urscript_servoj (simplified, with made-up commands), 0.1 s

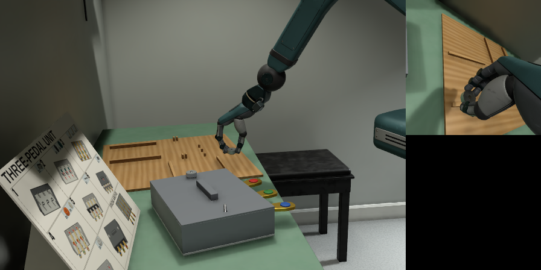R joints -46 39 109 -5 0, 452 422 875, 1 0 -100, 69 72 1, 20, tips 15 29 124, 24 63 126, 6 64 125. Torso joints 640. Base. Camera -713 863 1261, 92 -28 -27, -30 -95 -4
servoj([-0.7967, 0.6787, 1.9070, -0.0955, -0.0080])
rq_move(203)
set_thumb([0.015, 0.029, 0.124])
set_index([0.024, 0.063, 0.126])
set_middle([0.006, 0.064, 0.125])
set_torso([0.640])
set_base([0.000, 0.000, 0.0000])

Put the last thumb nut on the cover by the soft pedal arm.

servoj([-0.8946, 0.6305, 1.9642, -0.0976, -0.0033])
rq_move(242)
set_thumb([0.017, 0.042, 0.121])
set_index([0.023, 0.055, 0.124])
set_middle([0.006, 0.059, 0.123])
set_base([0.000, 0.000, -0.0003])
